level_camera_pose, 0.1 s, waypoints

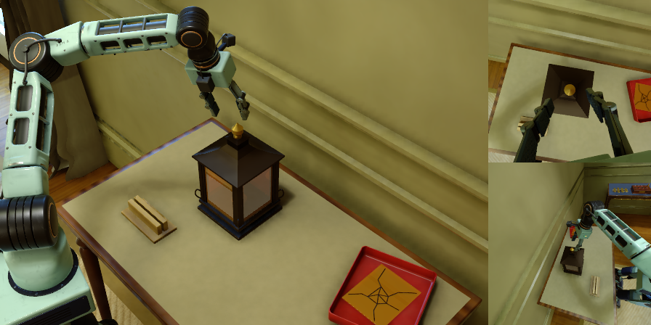R -52 913 1222, 24 94 23, 92 -14 -37, 70. Base. Camera 1285, -1 66 75, 100 2 0
R487728556524594523592486463070 B500500500

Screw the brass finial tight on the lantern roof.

R481724550540584538588476459070
